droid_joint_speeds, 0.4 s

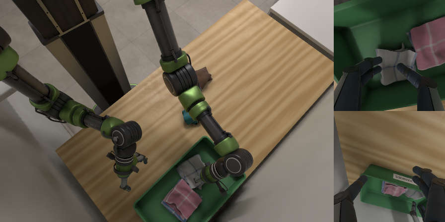R joints -28 -6 119 -48 -95 -99, 467 -129 915, 27 -1 -96, -47 87 -14, 100, tips 0 -58 146, 12 58 146, -12 58 146. L joints -5 31 63 40 -97 85, 643 100 858, 4 -1 -100, -24 -97 0, 32, tips 0 25 145, 12 -24 146, -12 -24 147. Torso joints 651. Base. Camera 561 -53 1750, -26 20 -94, 60 80 1

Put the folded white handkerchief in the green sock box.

[0.00, 0.00, 0.00, 0.00, 0.00, 0.00, 0.21, 0.000, 0.000, 0.000, 0.000, 0.000, 0.000, 0.000, 0.000, 0.000, 0.07, -0.14, 0.18, 0.02, -0.06, 0.03, 0.74, 0.000, 0.000, 0.000, 0.000, 0.000, 0.000, 0.000, 0.000, 0.000, 0.000, 0.000, 0.000, 0.000]
